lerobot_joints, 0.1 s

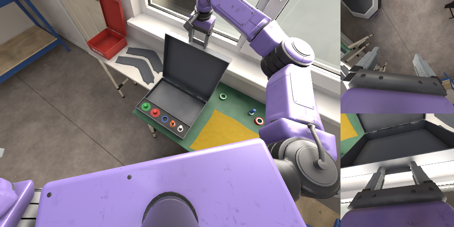R joints 90 35 100 66 38 120 -145, 641 -259 334, 9 -9 -99, 72 69 0, 71. L joints 153 1 -65 118 47 -61 -66, 266 556 347, 0 0 -100, 0 100 0, 94. Torso joints 832. Base. Head -11 66. Camera 109 -12 764, 40 -8 -91, -20 -98 0
{"right_j1.pos": 89.6, "right_j2.pos": 34.7, "right_j3.pos": 100.3, "right_j4.pos": 66.4, "right_j5.pos": 37.7, "right_j6.pos": 120.4, "right_j7.pos": -144.8, "right_grip.pos": 76, "left_j1.pos": 153.1, "left_j2.pos": 1.3, "left_j3.pos": -64.9, "left_j4.pos": 118.3, "left_j5.pos": 47.0, "left_j6.pos": -61.4, "left_j7.pos": -65.5, "left_grip.pos": 100, "t1.pos": 831.6, "forward.pos": 0.0, "left.pos": 0.0, "turn_left.pos": 0.0, "pan.pos": -11.5, "tilt.pos": 66.0}

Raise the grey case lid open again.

{"right_j1.pos": 89.9, "right_j2.pos": 33.9, "right_j3.pos": 100.4, "right_j4.pos": 64.0, "right_j5.pos": 36.0, "right_j6.pos": 120.2, "right_j7.pos": -146.5, "right_grip.pos": 96, "left_j1.pos": 153.3, "left_j2.pos": 1.0, "left_j3.pos": -65.1, "left_j4.pos": 118.2, "left_j5.pos": 46.9, "left_j6.pos": -62.1, "left_j7.pos": -65.2, "left_grip.pos": 100, "t1.pos": 828.4, "forward.pos": -0.1, "left.pos": 0.0, "turn_left.pos": 0.0, "pan.pos": -11.4, "tilt.pos": 66.0}
